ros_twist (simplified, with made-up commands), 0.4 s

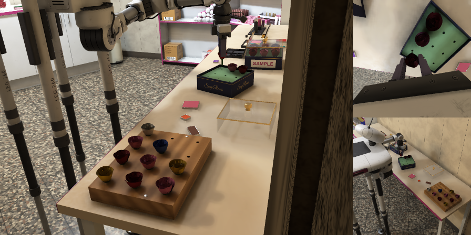R 573 356 126, 0 0 -100, 54 -84 0, 32. Base. Camera 1050 -928 510, -43 78 -44, 89 46 -6

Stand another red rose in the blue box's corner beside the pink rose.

twist: {linear: {x: 0.000, y: 0.002, z: -0.084}, angular: {x: 0.00, y: 0.00, z: 0.00}}
gripper: {position: 0.030}
cmd_vel: {linear: {x: 0.000, y: 0.000}, angular: {z: 0.000}}
